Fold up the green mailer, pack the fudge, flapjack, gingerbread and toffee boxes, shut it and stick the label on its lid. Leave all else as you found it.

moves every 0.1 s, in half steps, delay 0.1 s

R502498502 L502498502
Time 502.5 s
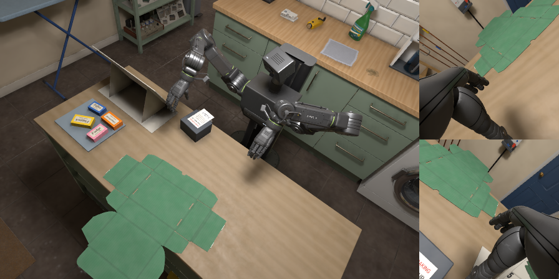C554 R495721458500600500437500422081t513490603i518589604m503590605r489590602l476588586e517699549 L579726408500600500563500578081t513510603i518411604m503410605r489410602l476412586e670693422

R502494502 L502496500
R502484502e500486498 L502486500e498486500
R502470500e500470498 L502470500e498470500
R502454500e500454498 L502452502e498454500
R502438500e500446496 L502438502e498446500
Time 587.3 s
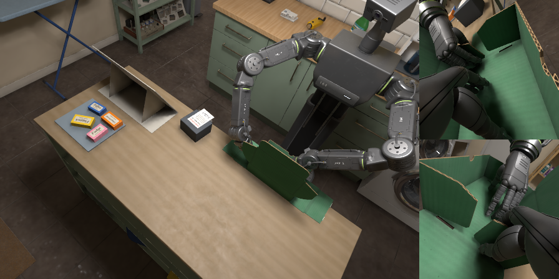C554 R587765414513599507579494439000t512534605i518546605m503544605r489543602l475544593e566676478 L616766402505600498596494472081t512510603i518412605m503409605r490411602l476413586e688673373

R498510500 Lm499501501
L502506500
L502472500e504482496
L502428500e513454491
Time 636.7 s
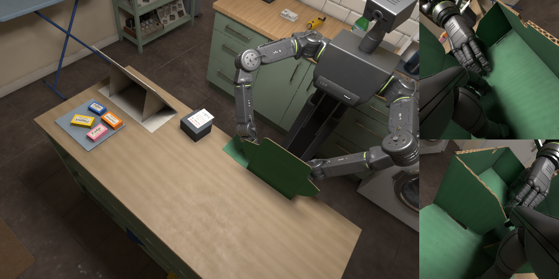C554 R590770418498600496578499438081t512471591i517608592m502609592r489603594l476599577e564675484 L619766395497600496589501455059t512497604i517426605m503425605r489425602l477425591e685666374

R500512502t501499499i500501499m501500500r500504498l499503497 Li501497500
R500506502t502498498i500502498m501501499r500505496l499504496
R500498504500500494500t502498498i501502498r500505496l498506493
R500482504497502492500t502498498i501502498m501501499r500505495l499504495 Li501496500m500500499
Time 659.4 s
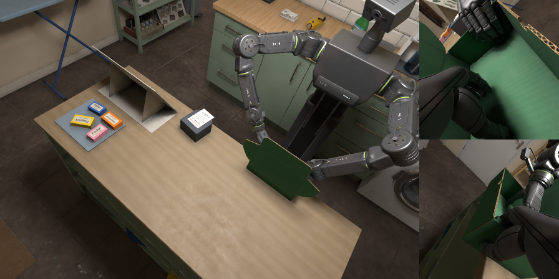C554 R599763432503599489570490429005t513537603i517554604m504557603r490558602l477563592e561663491 L618766395497600496589501455058t511498604i517429605m503426605r489425602l476423591e685666374

R502524498503492486500t502515493i500495498
R502528498i500495499m499500500
R502530498t503517492m500501500r500498500
R502534498502500496500l500499500
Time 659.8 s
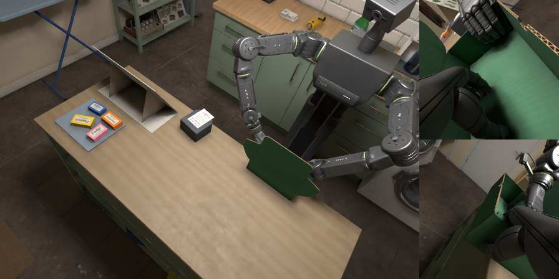C554 R599764432509599490573486433006t512537603i518553604m503556603r490557602l477565592e561666492 L618766394497600496589501455058t511497604i517428605m503426605r489425602l476423591e685666374

R502536498r500498500
R502536500r500498500
hold
R500524502
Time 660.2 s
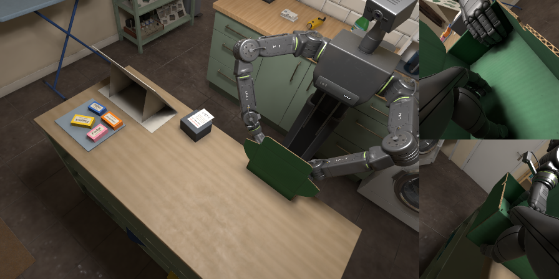C554 R599766432508599490574487434007t512535603i518552604m504557603r490554602l476566592e561667491 L619766394497600495589501455058t511497604i517427605m503425605r489425602l476423591e685666374

R500518502r500501500
R500508500
R500498500
R500498500r500499500
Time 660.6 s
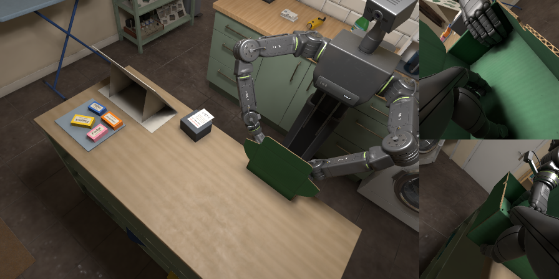C554 R599766432508599491574488434007t512535603i518552604m504557603r490555602l476566592e561666490 L619766394497600496589501455058t511497604i517427605m503425605r489425602l476423591e685665374

hold
R502500502
hold
Rr500501500
Rl500499500
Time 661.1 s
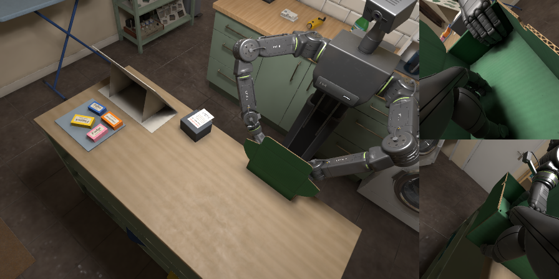C554 R599766432509599491573488433007t512535603i518552604m504557603r490555602l477565592e561666491 L618766394497600496589501455058t512497604i517428605m503425605r489425602l476423591e685665374

R500502500500502496500 L504506500t501499501i501497501m500499501r500499500
R500500500500500498500r500499500l499498500 L504492500t501503501i501494501m500495500r500495500l500497499
R500500500502498498500 L504464502t501508501i501489501m500492501r500492500l500494497
R502500500502496500500t503520491i500494498m500499500r500498499 L505428506t500509500i500492500m500491500r500491500l500493497
R502500500502496500500t503517492i499491497r500497499l500498500 L509404509502496506500t500507499i500494499
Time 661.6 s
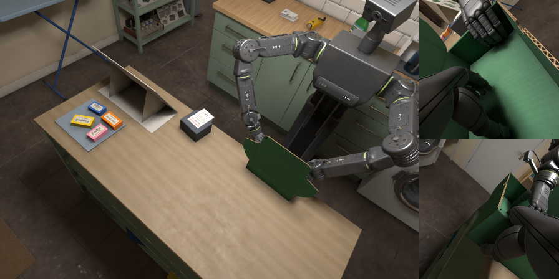C554 R599766432509599493574488434006t513538603i518555605m504557603r490555602l476564591e561665490 L619764394498600496589500455071t512502605i518419606m503419606r489419602l477420590e685660374

R504500502502496500500i499488496l501498500e502502494 L515404509509492517500t500503499
R504500502502496500500t502516493m500499500l501498500e500502498 L517412507514486525500t500501500
L520420504517484532500i500499500
R496498496t501516492 L520422502517482536500
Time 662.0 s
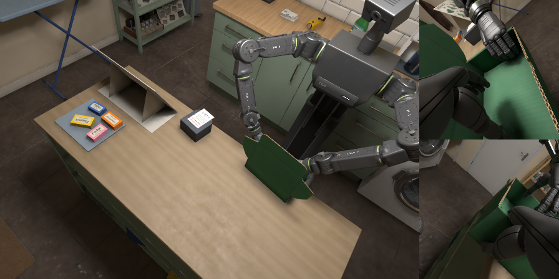C554 R599766432509599494576489436005t513538603i517555604m504556604r489554602l477562591e561665489 L620749396489599500591510460079t512507604i518416605m503415605r489415602l476416588e697654370

R487498489500498500500 L520422502519480538500
R474500480500494500500 L531428490513474533500e620526486
R460500473498492500500e505510482 L553440470502468522500e605498496
R449500466498490500500e507516483 L572450452495462514500e596472506
